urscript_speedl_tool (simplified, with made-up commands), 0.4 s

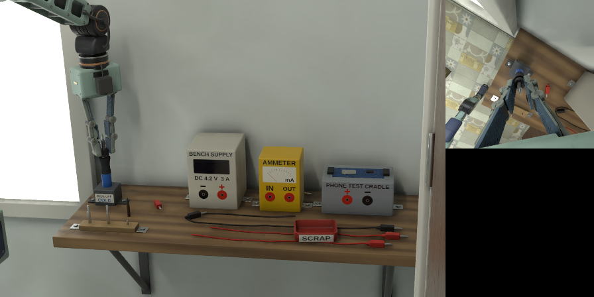R -290 525 1577, 1 100 1, 83 -1 55, 20. Base. Camera 664, -1 33 95, 100 4 0

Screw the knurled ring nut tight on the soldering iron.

speedl(in_tool([0.000, 0.000, 0.001, 0.01, 0.00, -0.06]), a=5)
rq_move(199)
set_base([0.000, 0.000, 0.000])
